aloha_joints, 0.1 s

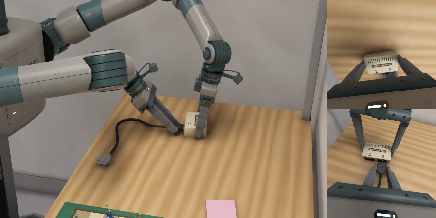R joints 105 -13 -108 108 -124 78 -66, 524 233 23, 64 20 -74, 30 -95 0, 35. L joints -59 144 42 96 124 -68 55, 595 282 20, -17 -5 -98, 29 -96 0, 110. Torso joints 562. Camera 1083 -1205 912, -34 81 -47, 92 39 1
[-1.023, 2.510, 0.733, 1.668, 2.168, -1.179, 0.968, 0.86, 1.829, -0.235, -1.884, 1.882, -2.173, 1.366, -1.155, 0.27, 0.562]

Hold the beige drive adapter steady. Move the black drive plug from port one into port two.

[-1.024, 2.510, 0.733, 1.667, 2.169, -1.178, 0.966, 0.78, 1.830, -0.235, -1.883, 1.877, -2.171, 1.363, -1.161, 0.00, 0.562]
